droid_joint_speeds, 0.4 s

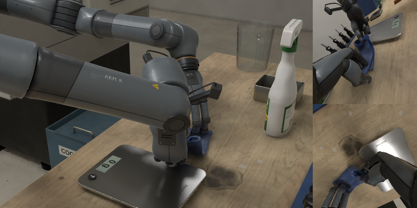R joints 78 96 -100 92 -53 56 -71, 547 -329 51, 33 78 -53, -20 -49 -85, 2, tips 17 38 123, 24 57 124, 6 57 124, -14 43 57. L joints 74 4 -54 52 87 -61 -41, 599 -210 19, 0 -9 -100, 2 100 -9, 33, tips 17 -22 124, 26 -71 124, 6 -71 124, -15 -72 121. Torso joints 621. Camera 323 -1056 536, 21 87 -45, 97 -24 -1

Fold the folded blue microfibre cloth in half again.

[0.00, 0.00, 0.00, 0.00, 0.00, 0.00, 0.00, 1.00, 0.000, 0.000, 0.000, 0.000, 0.000, 0.000, 0.000, 0.000, 0.000, 0.000, 0.000, 0.000, 0.01, -0.02, 0.00, -0.03, 0.00, 0.00, -0.01, 0.72, 0.000, -0.015, -0.003, 0.000, 0.006, 0.000, 0.000, 0.004, -0.001, 0.002, 0.015, 0.000, 0.000]
